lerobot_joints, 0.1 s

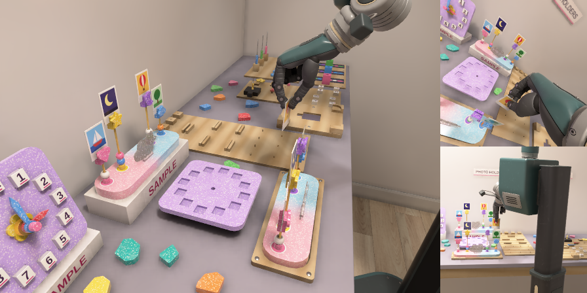R joints 85 42 -107 139 42 -109 133, 404 -129 1024, 7 -4 -100, 80 -60 8, 0, tips 15 40 124, 23 53 125, 6 51 126, -10 43 56, -22 41 51. Torso joints 801. Base. Camera 669 381 1255, -20 -83 -52, -97 23 1
{"j1.pos": 85.2, "j2.pos": 42.3, "j3.pos": -107.0, "j4.pos": 138.8, "j5.pos": 42.2, "j6.pos": -109.4, "j7.pos": 133.1, "grip.pos": 0, "thumb_x.pos": 14.8, "thumb_y.pos": 39.9, "thumb_z.pos": 124.0, "index_x.pos": 23.4, "index_y.pos": 52.8, "index_z.pos": 125.1, "middle_x.pos": 6.5, "middle_y.pos": 51.4, "middle_z.pos": 125.7, "ring_x.pos": -10.2, "ring_y.pos": 42.5, "ring_z.pos": 56.0, "little_x.pos": -22.1, "little_y.pos": 41.5, "little_z.pos": 50.7, "t1.pos": 801.2, "forward.pos": 0.0, "left.pos": 0.0, "turn_left.pos": 0.0}

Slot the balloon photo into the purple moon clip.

{"j1.pos": 90.0, "j2.pos": 33.2, "j3.pos": -109.1, "j4.pos": 136.9, "j5.pos": 49.4, "j6.pos": -110.6, "j7.pos": 141.0, "grip.pos": 1, "thumb_x.pos": 15.7, "thumb_y.pos": 47.9, "thumb_z.pos": 121.0, "index_x.pos": 22.6, "index_y.pos": 49.6, "index_z.pos": 123.9, "middle_x.pos": 6.1, "middle_y.pos": 46.0, "middle_z.pos": 122.7, "ring_x.pos": -10.3, "ring_y.pos": 42.7, "ring_z.pos": 55.8, "little_x.pos": -21.6, "little_y.pos": 41.5, "little_z.pos": 51.0, "t1.pos": 803.5, "forward.pos": 0.0, "left.pos": 0.0, "turn_left.pos": 0.0}
